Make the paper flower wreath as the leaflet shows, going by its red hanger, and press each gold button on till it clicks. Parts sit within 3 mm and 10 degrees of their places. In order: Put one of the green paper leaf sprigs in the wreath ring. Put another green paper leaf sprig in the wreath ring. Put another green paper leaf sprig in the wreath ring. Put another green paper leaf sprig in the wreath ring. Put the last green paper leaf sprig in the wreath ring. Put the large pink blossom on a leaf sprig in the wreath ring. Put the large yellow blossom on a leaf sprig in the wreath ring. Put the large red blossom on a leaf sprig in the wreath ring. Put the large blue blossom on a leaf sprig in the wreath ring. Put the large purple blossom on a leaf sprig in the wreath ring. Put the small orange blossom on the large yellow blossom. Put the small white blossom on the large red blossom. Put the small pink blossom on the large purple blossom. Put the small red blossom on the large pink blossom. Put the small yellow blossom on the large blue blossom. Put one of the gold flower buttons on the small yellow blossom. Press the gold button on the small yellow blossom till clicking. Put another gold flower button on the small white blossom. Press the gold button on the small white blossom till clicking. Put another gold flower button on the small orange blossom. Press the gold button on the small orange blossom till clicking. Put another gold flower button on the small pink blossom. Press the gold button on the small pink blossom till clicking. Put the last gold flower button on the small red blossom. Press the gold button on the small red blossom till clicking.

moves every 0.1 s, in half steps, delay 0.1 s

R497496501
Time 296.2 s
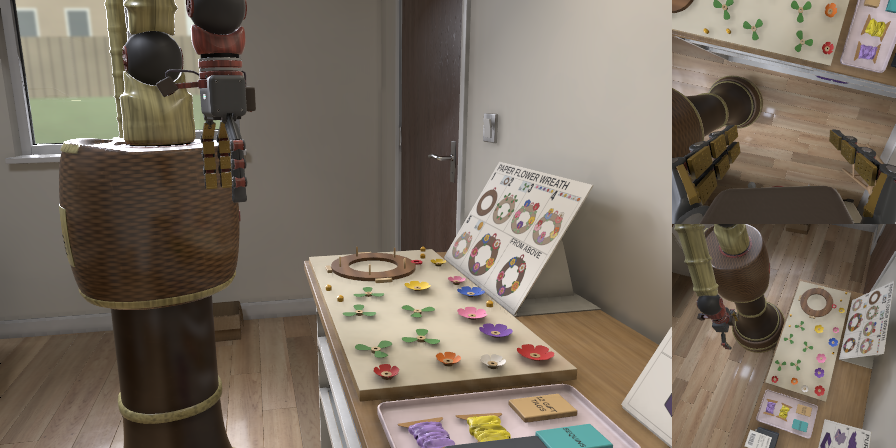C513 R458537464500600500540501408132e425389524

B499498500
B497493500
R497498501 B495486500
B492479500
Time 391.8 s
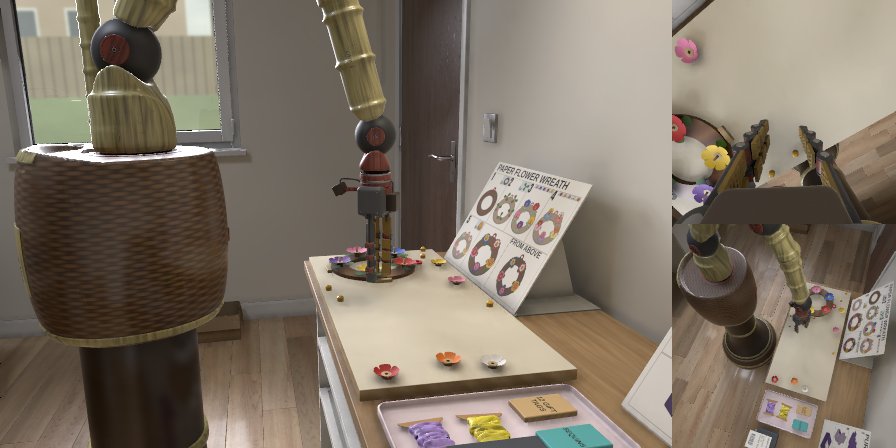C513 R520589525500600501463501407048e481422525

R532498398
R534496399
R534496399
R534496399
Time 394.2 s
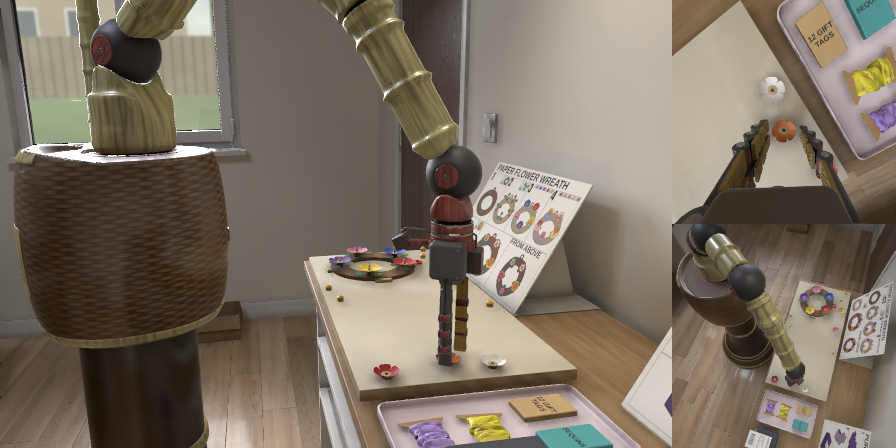C513 R543599457500600500464500407048e487445484

hold
hold
hold
hold
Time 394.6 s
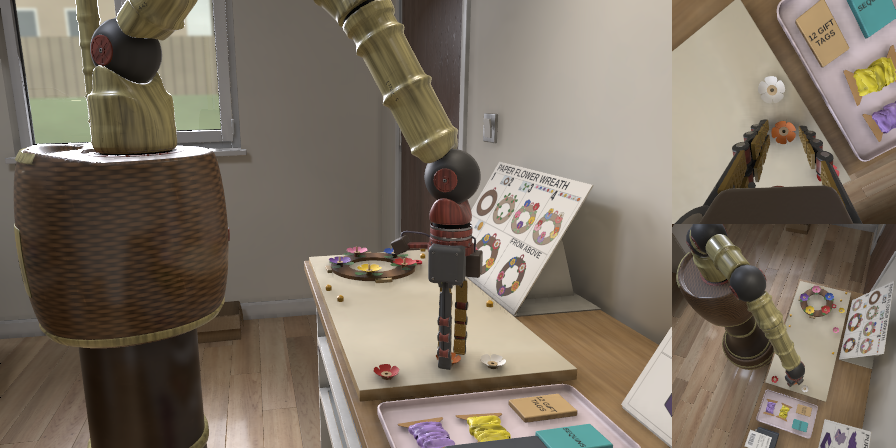C513 R543600457500600500464500407046e488445484

hold
hold
hold
R499498502
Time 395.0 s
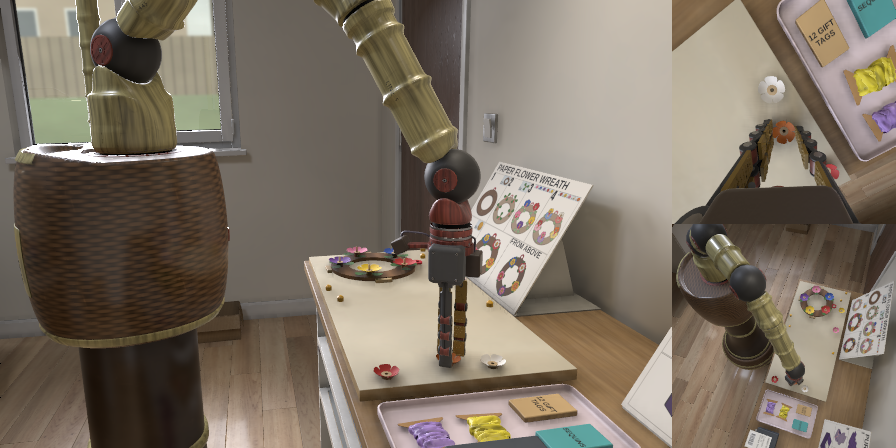C513 R543600457500600500464500407034e488445484

hold
hold
hold
hold
R497494501
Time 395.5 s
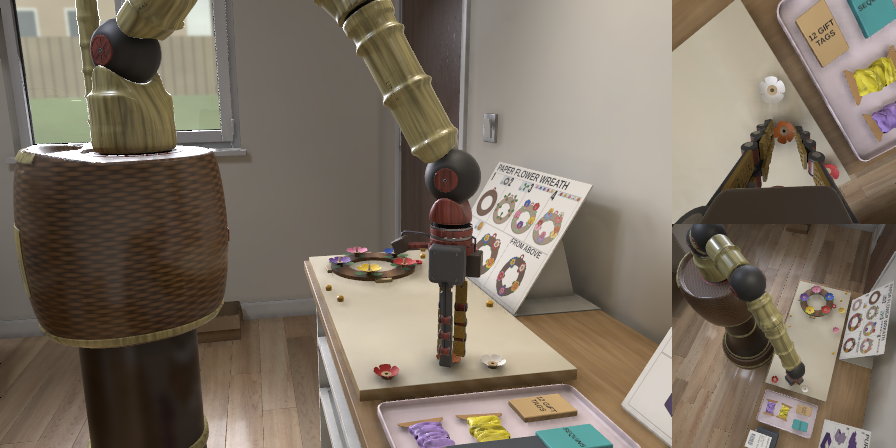C513 R543600457500600500464500407032e488446484

R497484501
R496466502
R495444507501502498500
R492434521
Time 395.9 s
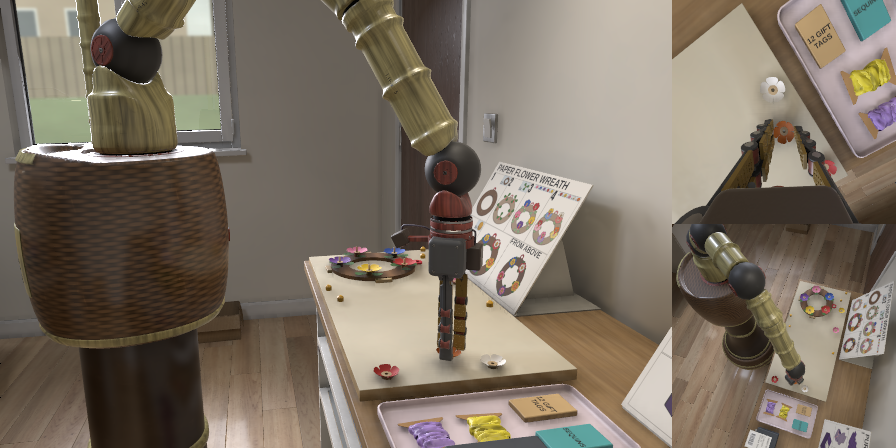C513 R543596457500600500463500407032e487443484

R485446553500504500500
R479466583501504503500
R476484601502504501500
R475494602500506500500
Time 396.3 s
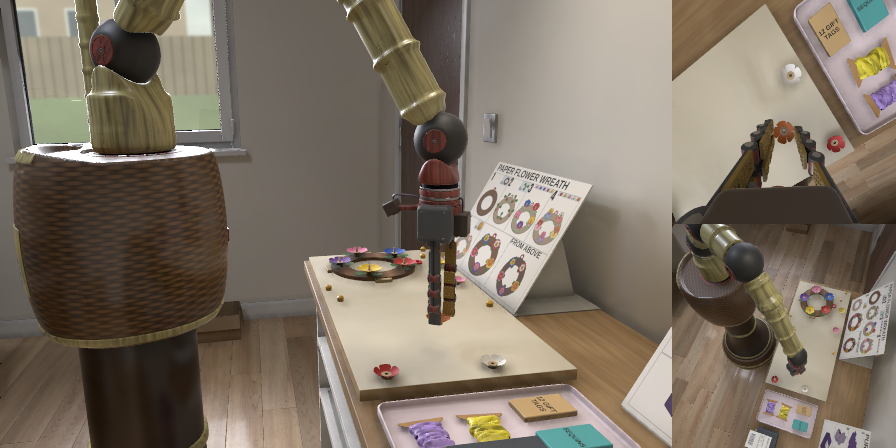C513 R540587470500600500461500408032e484432491

R473498603500506500500
R474496601502504501500
R473496603502504501500
R474498604503506499500
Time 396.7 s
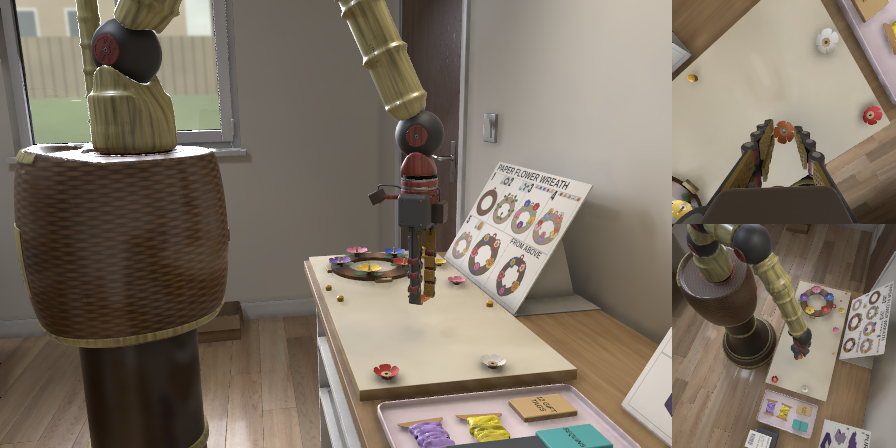C513 R535587492500600499457500410032e484427504

R474496604
R473496603502504501500
R473496603500506500500
R474498604500506500500
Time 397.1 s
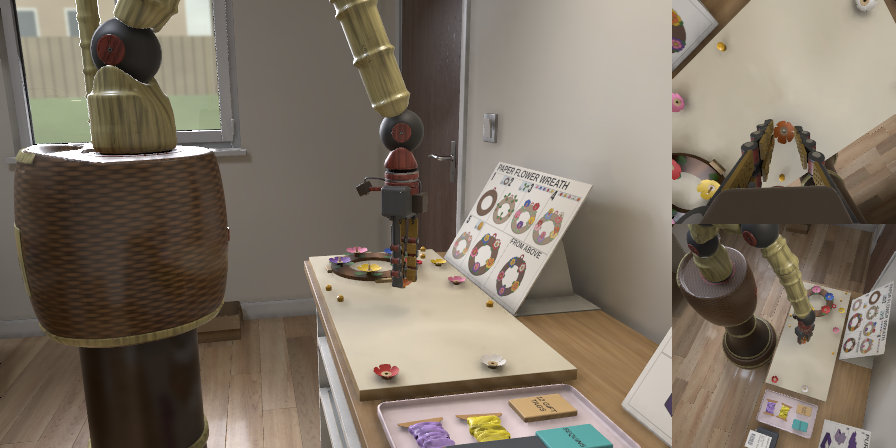C513 R529587514500600499454499411032e483423517

R475496602503504499500
R473498603503504499500
R473496603503506499500
R473496603
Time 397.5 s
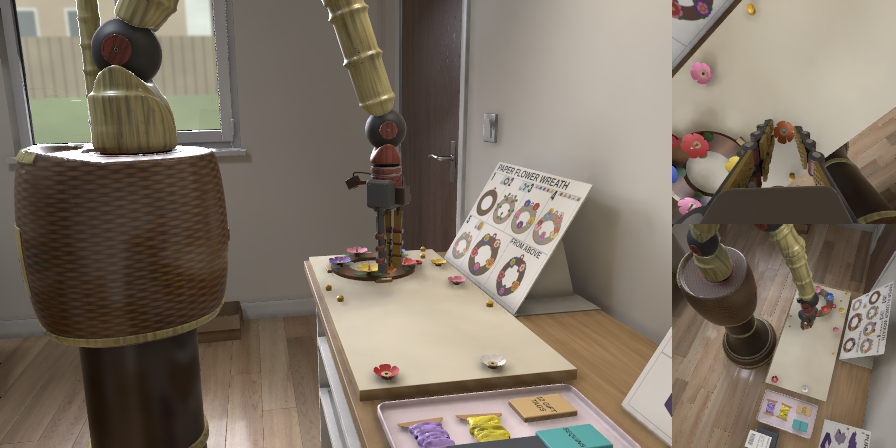C513 R524587536500600499450500413032e482422531

R475496602502504501500
R475498599502504501500
R479500590503504499500
R480506574503504499500
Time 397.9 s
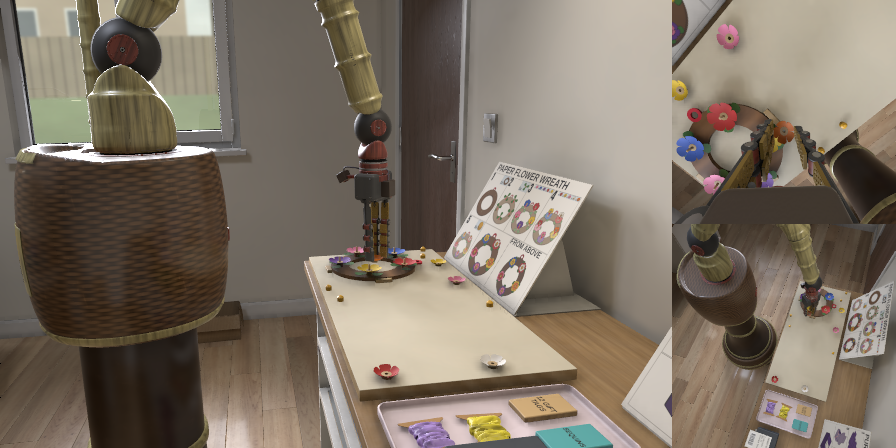C513 R519587558500600499448499415032e479421546

R487512547
R494516523
R499510504
hold
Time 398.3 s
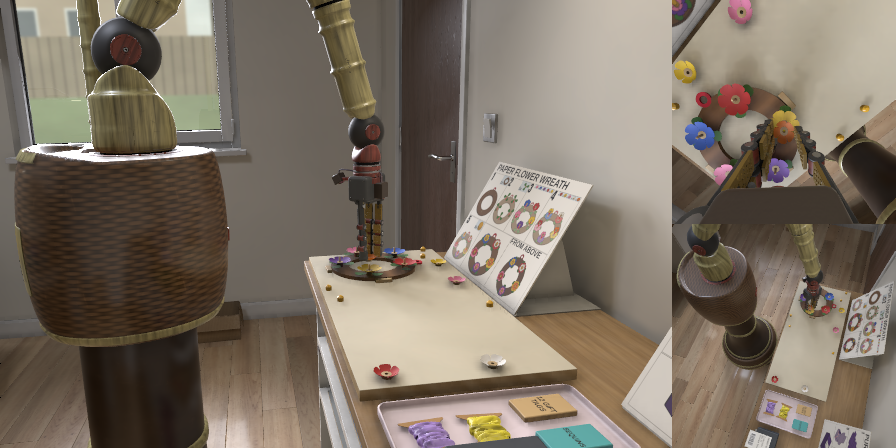C513 R517590567500600500446500416032e478423554

hold
hold
hold
hold
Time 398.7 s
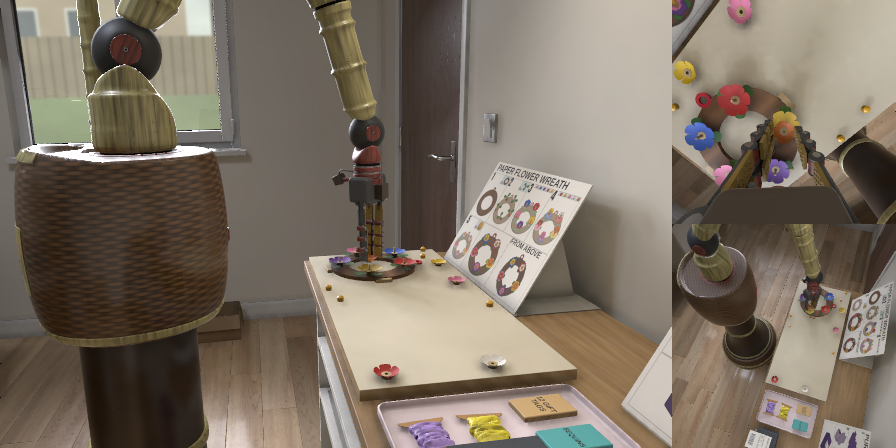C513 R517590567500600500446500416032e478424554

hold
R501500496
R501502496
hold
R498502499
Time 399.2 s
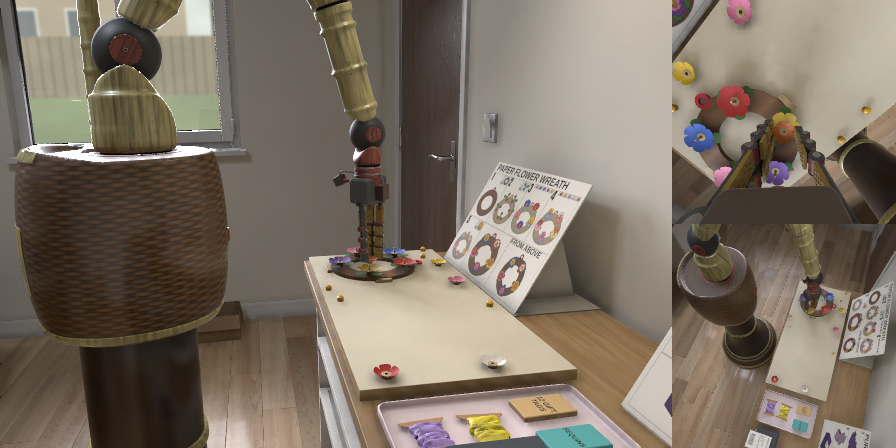C513 R517591566500600500446500416032e479424554

R498504499
R497508498
R498510499
R498510499
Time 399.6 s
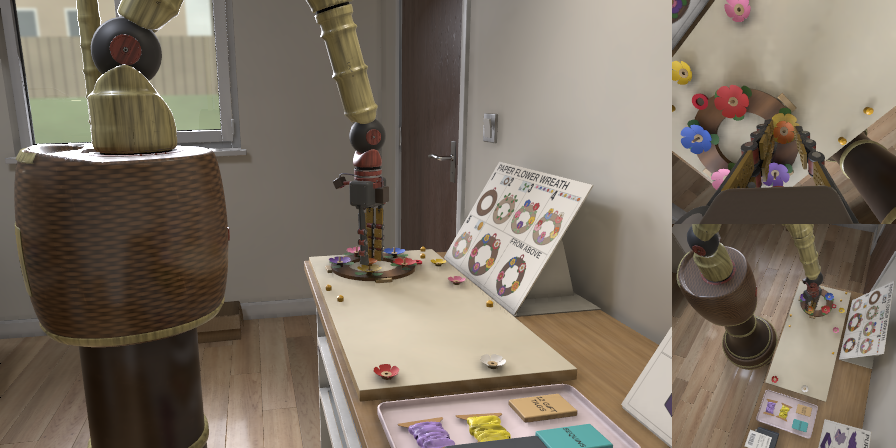C513 R517592566500600500446500416032e479425554

R498510499500500500516
R498506499
hold
hold
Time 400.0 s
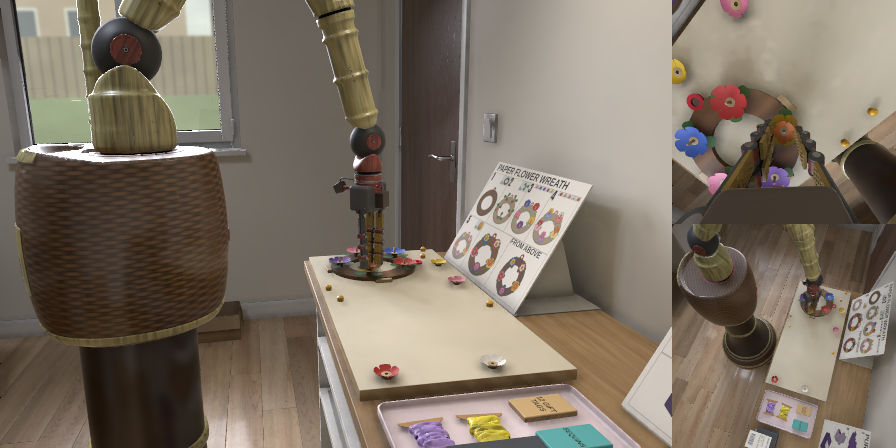C513 R517595567500600500446500416032e481428554

hold
hold
hold
hold
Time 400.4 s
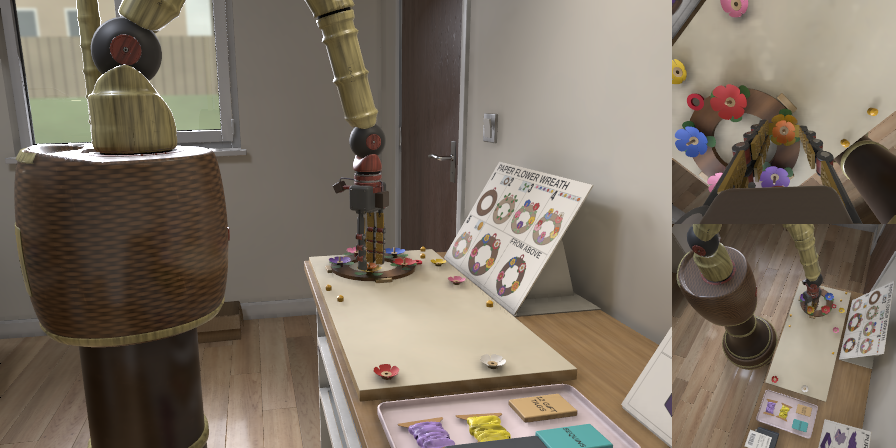C513 R517595567500600500446500416048e481428554

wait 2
R499494497
R499482497
R504470488
R512470462
R522478433500502500500
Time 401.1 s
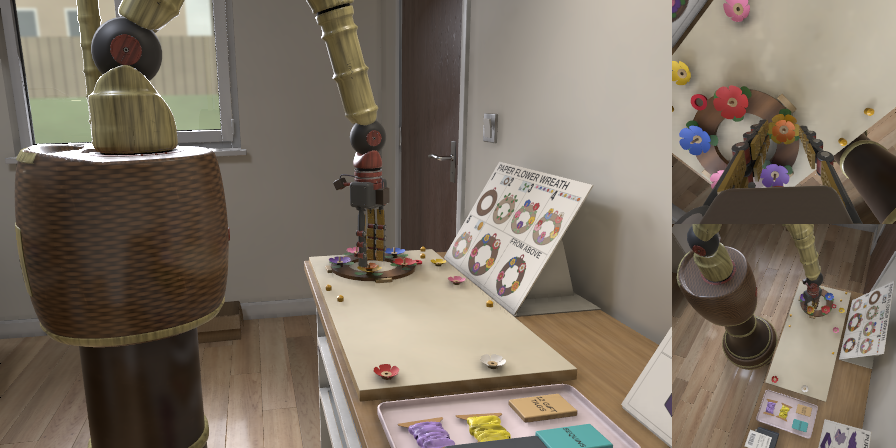C513 R518592566500600500446500416048e479425553

R530488411
R537494401500502500500
R538498400500504500500
R538498400
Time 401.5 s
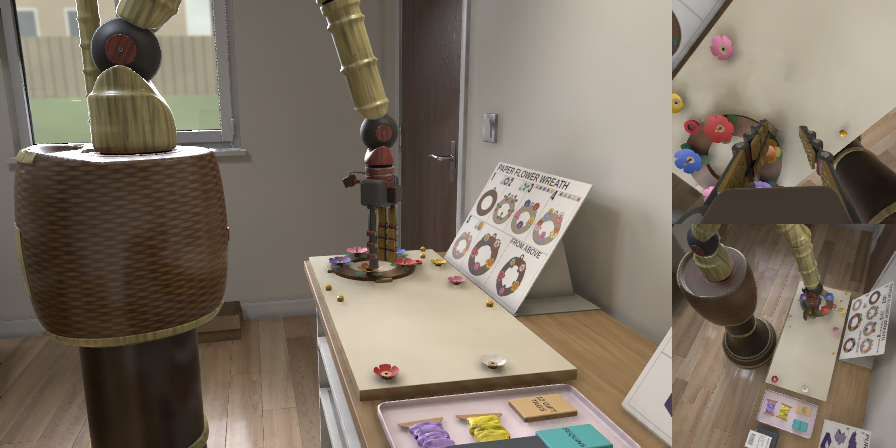C513 R523589552500600501446501416048e482424541

R537496401498502499500
R534496402498502499500
R534496402497504501500
R534496402
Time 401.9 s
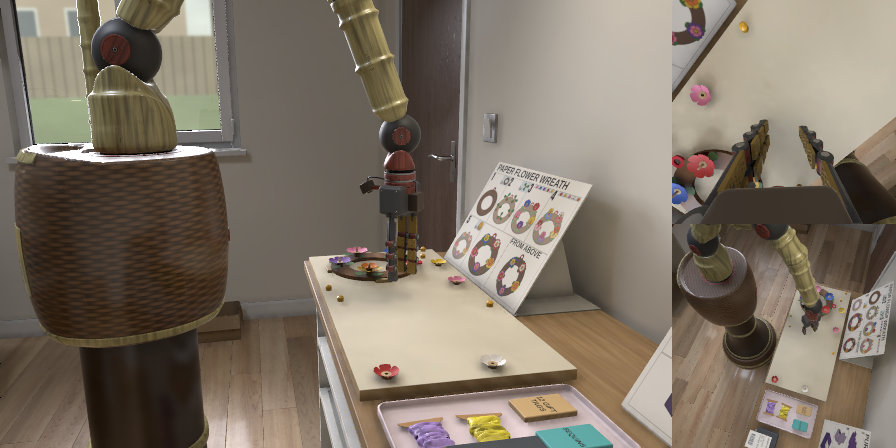C513 R532589527500600501444501417048e485426527

R536496403498502499500
R536498403498504499500
R536496403
R536496403498502499500
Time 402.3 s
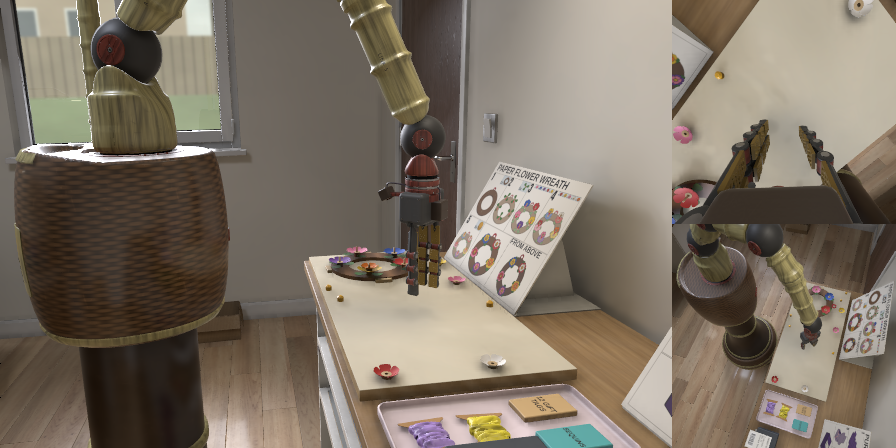C513 R540589506500600501442501419048e488429513

R536496403497502498500
R533496404498504499500
R535494405498504499500
R535496405
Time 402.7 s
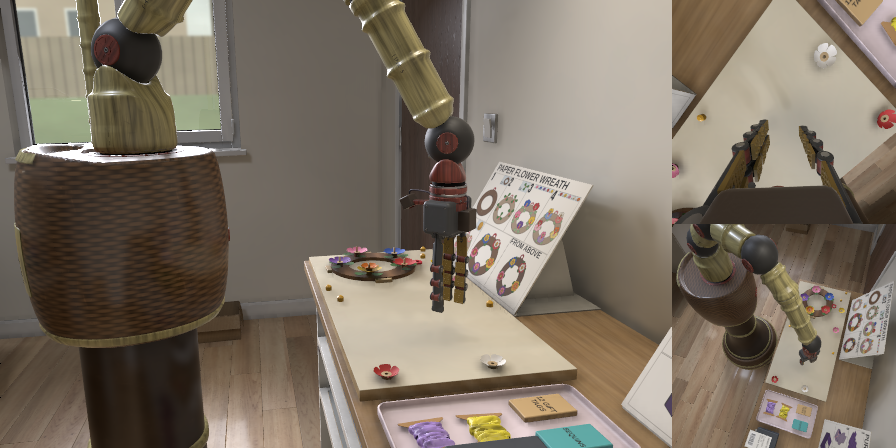C513 R549589485500600501440501420048e489435501

R536496403498502499500
R533500406498504499500
R530510414
R523522431498502499500
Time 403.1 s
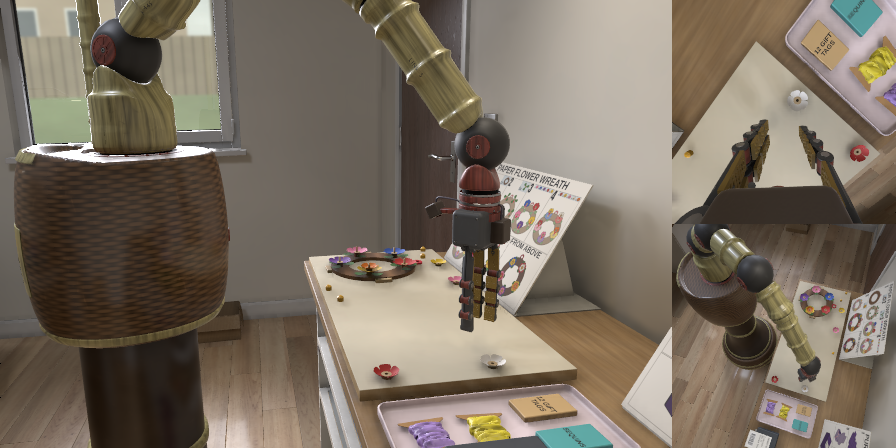C513 R557590464500600501438501421048e491442490

R514530459
R503528485
R498514499
R496502502
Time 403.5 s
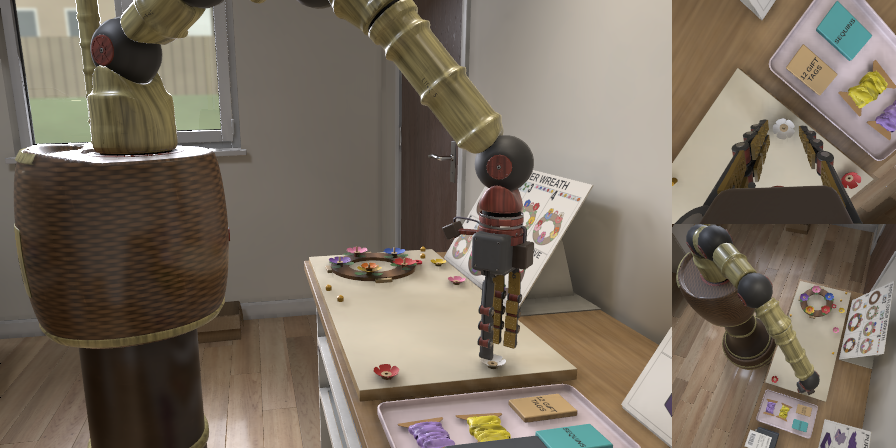C513 R561596453500600501437501422048e492452484

hold
hold
hold
R499498502
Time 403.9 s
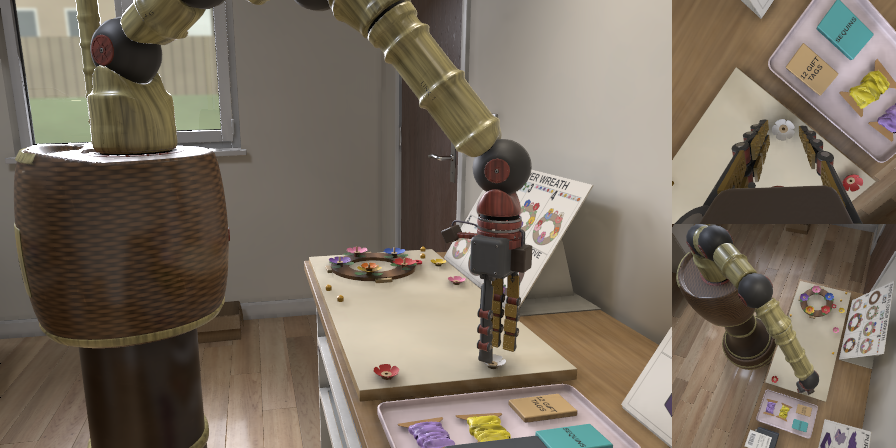C513 R561597453500600500437500422048e493453484

R498504503
R495510504
R495512504
R496508502498500499483
